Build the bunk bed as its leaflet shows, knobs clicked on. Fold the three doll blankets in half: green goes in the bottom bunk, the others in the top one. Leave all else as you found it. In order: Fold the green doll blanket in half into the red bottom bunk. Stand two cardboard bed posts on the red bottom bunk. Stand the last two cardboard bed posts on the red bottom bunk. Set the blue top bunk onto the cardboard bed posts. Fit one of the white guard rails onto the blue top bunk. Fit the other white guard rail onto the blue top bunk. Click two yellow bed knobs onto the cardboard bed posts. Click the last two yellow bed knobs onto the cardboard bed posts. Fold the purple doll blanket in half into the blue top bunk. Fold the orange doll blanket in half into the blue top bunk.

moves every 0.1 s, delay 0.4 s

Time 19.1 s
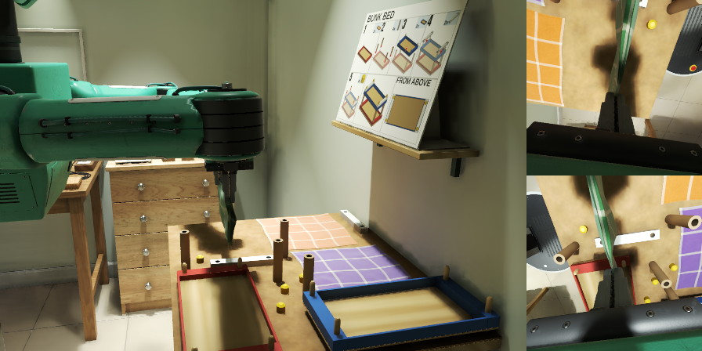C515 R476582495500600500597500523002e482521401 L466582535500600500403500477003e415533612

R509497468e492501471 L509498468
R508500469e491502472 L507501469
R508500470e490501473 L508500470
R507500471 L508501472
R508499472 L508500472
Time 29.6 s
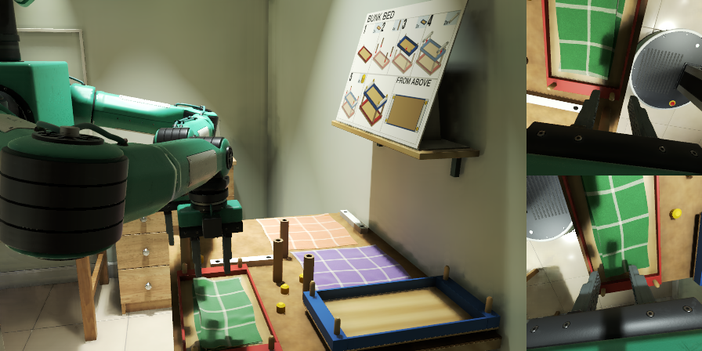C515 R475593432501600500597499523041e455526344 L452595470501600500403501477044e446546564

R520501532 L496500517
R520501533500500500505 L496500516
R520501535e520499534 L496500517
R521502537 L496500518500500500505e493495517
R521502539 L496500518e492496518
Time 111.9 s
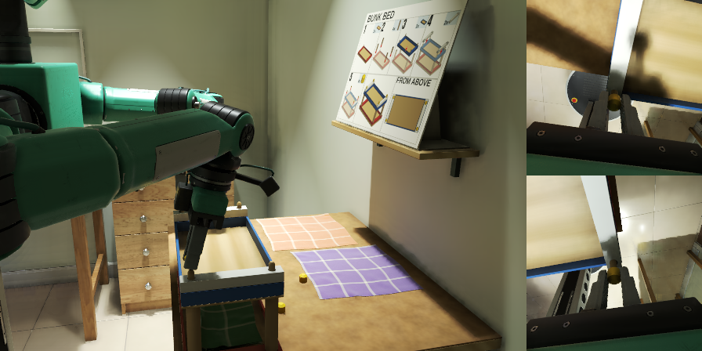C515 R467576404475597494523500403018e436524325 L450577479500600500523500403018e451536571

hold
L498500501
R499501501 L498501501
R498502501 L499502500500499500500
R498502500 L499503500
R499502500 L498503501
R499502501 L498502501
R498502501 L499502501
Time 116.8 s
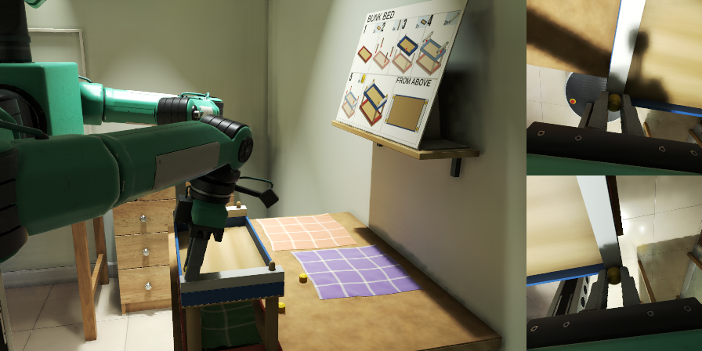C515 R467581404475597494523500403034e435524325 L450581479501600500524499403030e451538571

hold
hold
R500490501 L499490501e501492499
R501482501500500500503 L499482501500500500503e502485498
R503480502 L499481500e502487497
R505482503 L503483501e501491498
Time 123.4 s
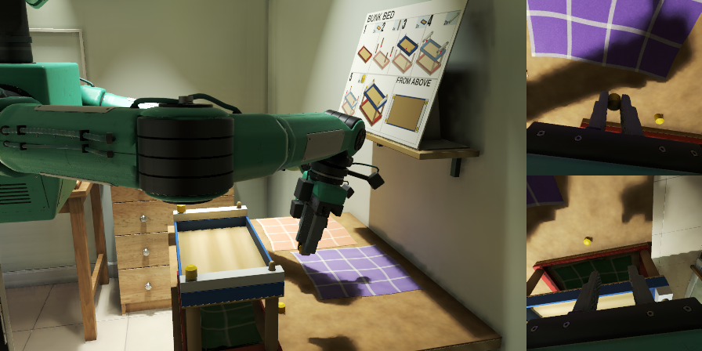C515 R515582436475597494523500403040e474522364 L519603484486599496523499403018e456543549

R493513514 L481465510
R491520516 L473472507
R488527517 L465476502
R487533516 L458483499
R487536514 L455489496e495498516
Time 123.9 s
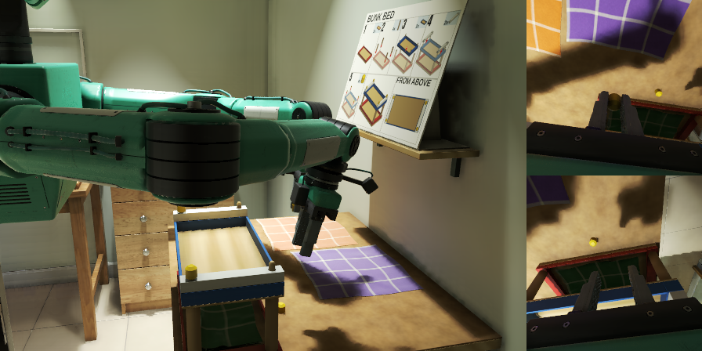C515 R513587441475597494523500403040e476525367 L513579490487599496523499403018e455532560

R489535511 L458495494500499501500
R491532507500500499500 L464499493
R494526503 L471501493
R496518502 L479502495
R498508502 L489501498
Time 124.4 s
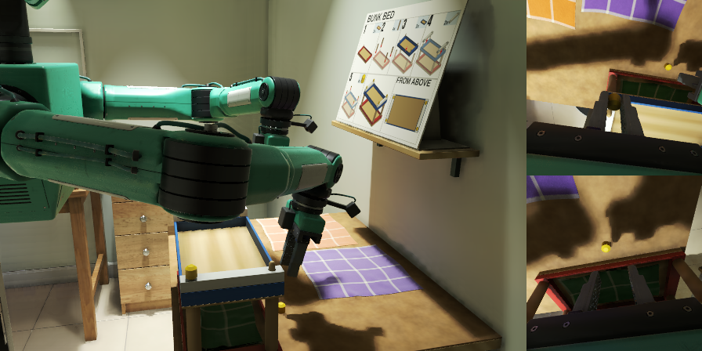C515 R507605449475597494523500403040e478533372 L492570490487599497523500403018e452530571

R498502501 L496500500
hold
hold
R499502500
R499505501500500500497
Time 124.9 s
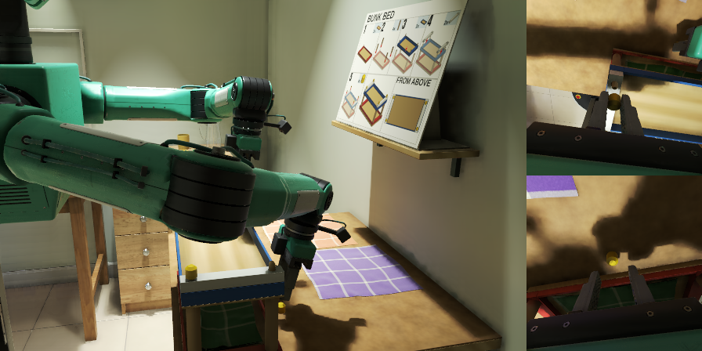C515 R505615451475597494523500403040e478538373 L481570487486599497523500403018e451532572

R498509501e502502505
R498512500
R499513500
R499513500500500500497
R499510501
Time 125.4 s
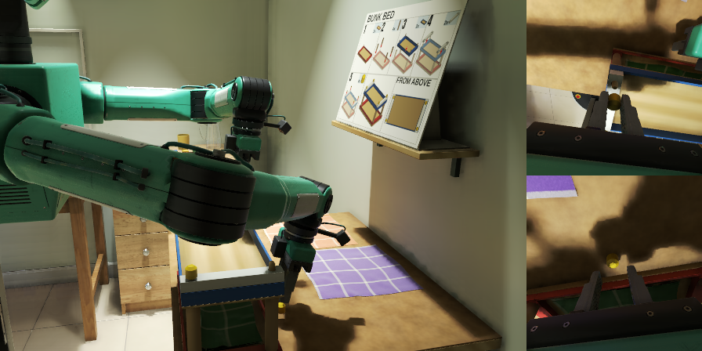C515 R505618451475597494523500403037e479538374 L482570487486599497524500403018e451532572

R499507501
R499503500500500500500
hold
hold
hold
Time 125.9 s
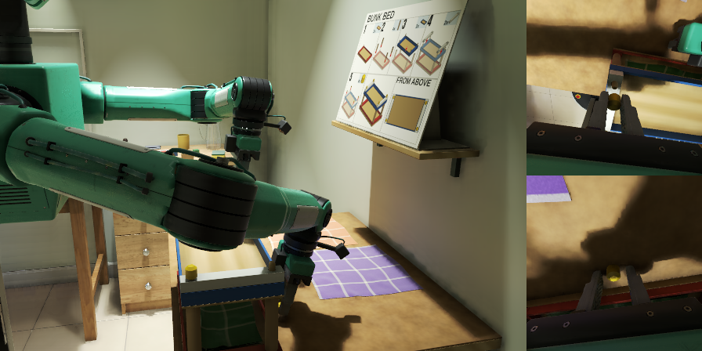C515 R505625451475597494523500403034e479541375 L482570487486599497524500403018e451532572

R499499501500500500466
hold
hold
hold
hold
hold
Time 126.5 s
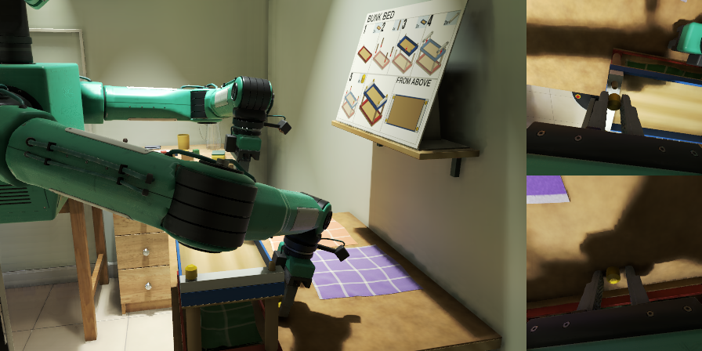C515 R505625451475597494523500403018e479542375 L482570487486599497524500403018e451532572

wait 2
R501491501
R502482501
R504474501
R505468502
R504462502
R502459501
R502457497
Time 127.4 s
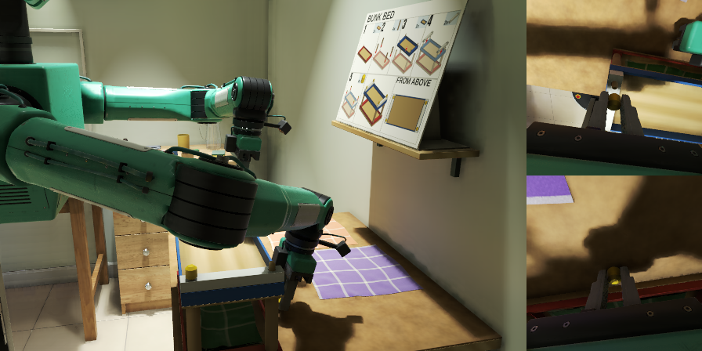C515 R506620451475597494523500403018e479539374 L482570487486599497524500403018e451532572

R502457491
R502458485
R503460480e494480487 Le500501500
R503465477
R502468476
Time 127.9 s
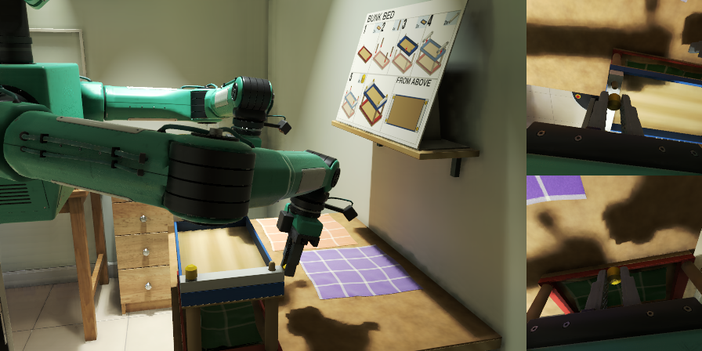C515 R508599450475597494523500403018e478529371 L482570487486599497524500403018e451532572

R497471472
R491474467
R485478464
R482484463
R482491466
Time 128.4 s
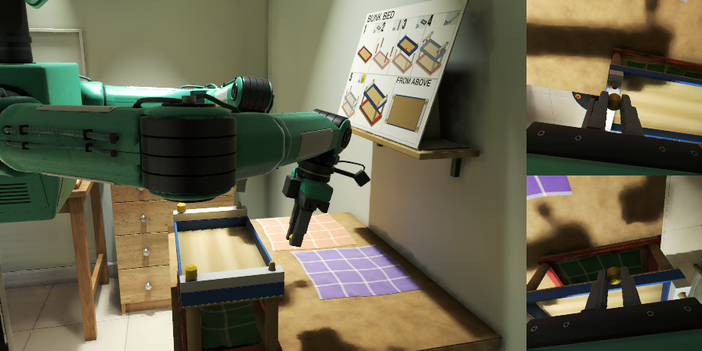C515 R510579438475597494523501403018e472520360 L482570487486599497524500403018e451532572

R484497471
R487499478499500500500
R489499484
R493499492
hold
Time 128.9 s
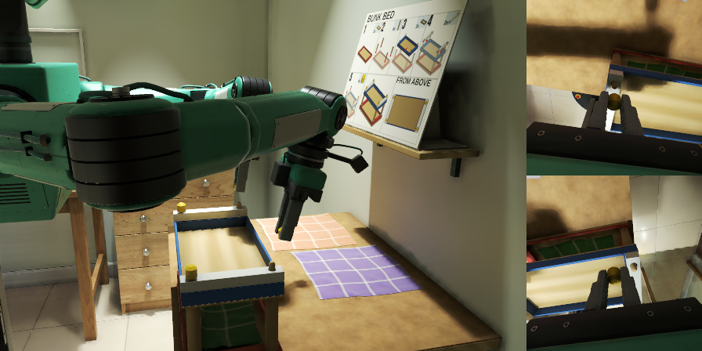C515 R502571418475597495523501403018e460519344 L481570487486599497523500403018e451532572

hold
hold
R499500501 L498501501
R499502500 L498503500
R499504500 L499506500
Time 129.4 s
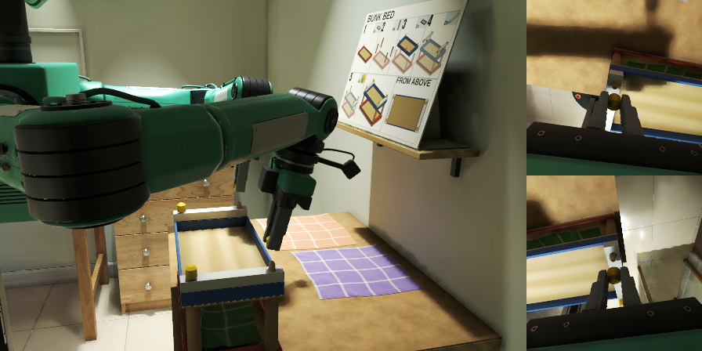C515 R499571412475597494523500403018e456520341 L482570487486599497524500403018e451532572

R499505501500501501500 L499507501
R499506501 L499508501
R499507501 L498508501499501500500
R499506501 L498506501
R499504501 L499503501500500500500
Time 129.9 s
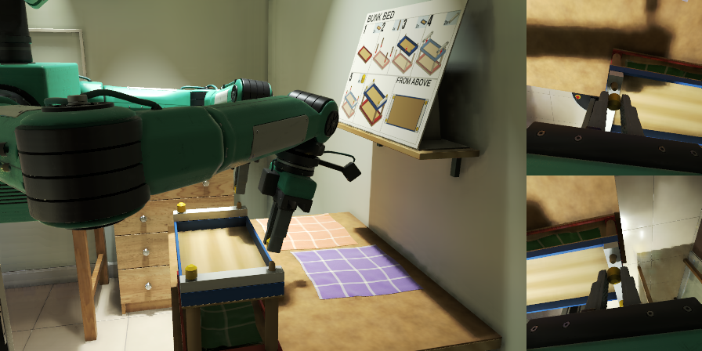C515 R499573412475597494523500403018e456520341 L482572487486599497524500403018e451534572

L499501500
hold
hold
hold
R498499500 L499500501
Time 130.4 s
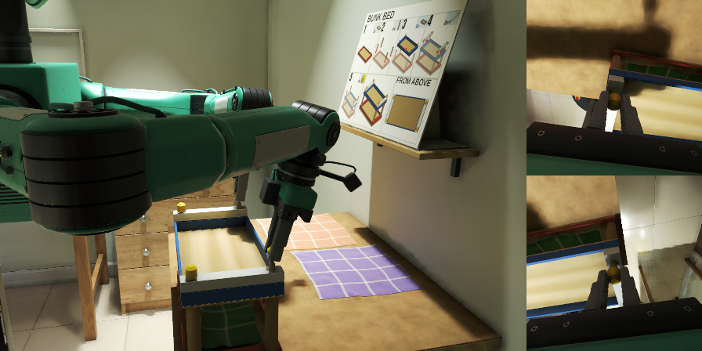C515 R500576412474596494522500403018e457521341 L482576487486599496523500403018e451536573

R498501500501499499500 L499501502
R498502500 L499502502
R498502501 L498502501500499500500
R499502501e501497501 L498502501
R499502501 L499503501
R499501501 L499503501
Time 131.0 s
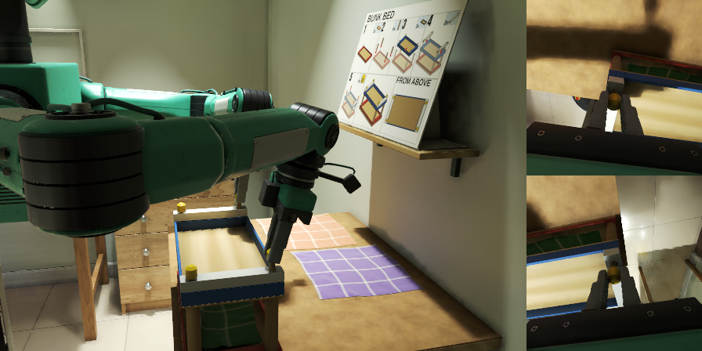C515 R499577411475597495523501403018e456522340 L482577487486599496523500403018e451536573

R499502501 L498502500
R499502500 L498502500
R499502500 L499503501
R499502501 L499503501
R499502501 L498502501
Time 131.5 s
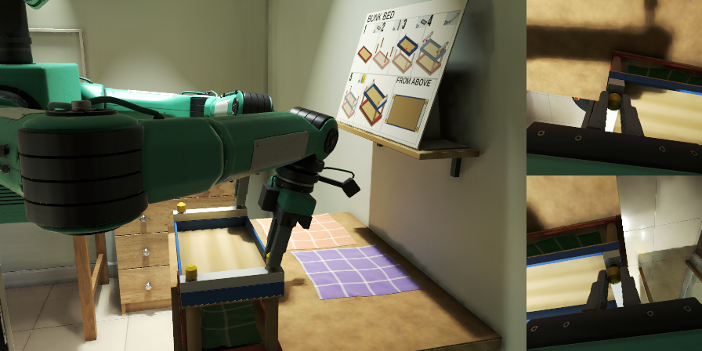C515 R499579412475597495523501403018e456521340 L481579487486599496524500403018e451537573

R499502501 L498502501
R499502500 L499503501
R499503500 L499504501
R499504500 L499504501
R499505500 L499506501
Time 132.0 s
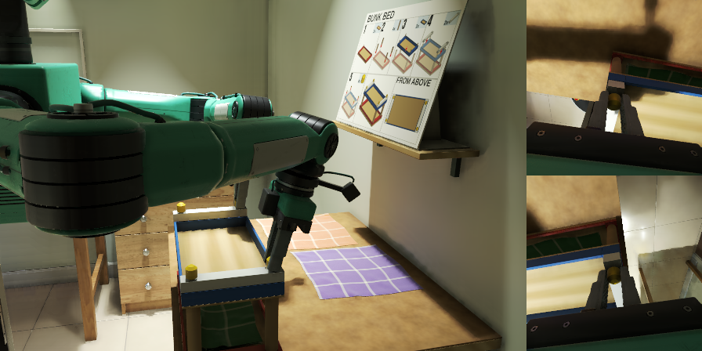C515 R499580412475597495523501403018e456522341 L481580487486599496524500403018e450538573

R499506500 L499507501
R499507500 L499508501
hold
hold
R499504500 L499505501
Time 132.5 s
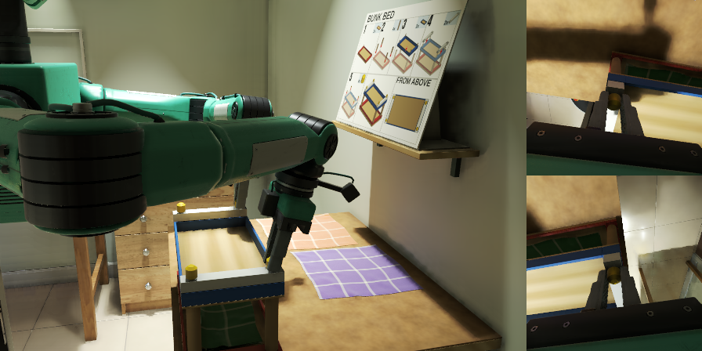C515 R499580412475597495523501403018e456522341 L482580487486599496524499403018e450538573

R499502500 L499502501
R499500500 L498500501
R498498500 L498498501
R498497500 L498497502
R498496500 L498496502
hold
